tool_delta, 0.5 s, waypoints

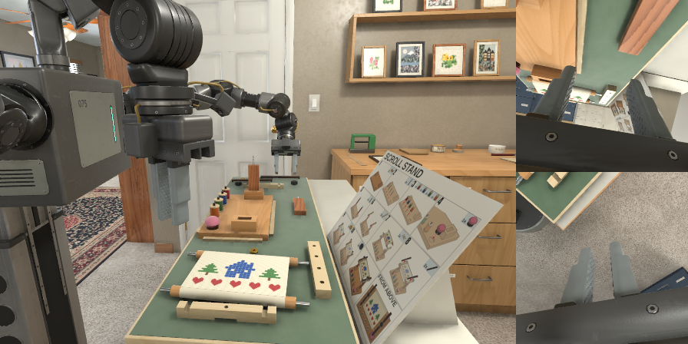R -110 135 337, -1 100 -1, 82 0 -57, 18. L 99 249 1012, -6 78 -63, 100 0 -9, 54. Base. Camera 399, 0 24 97, 100 1 0

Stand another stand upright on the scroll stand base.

R500500500500500500500 L547551572499518500500 B500500500
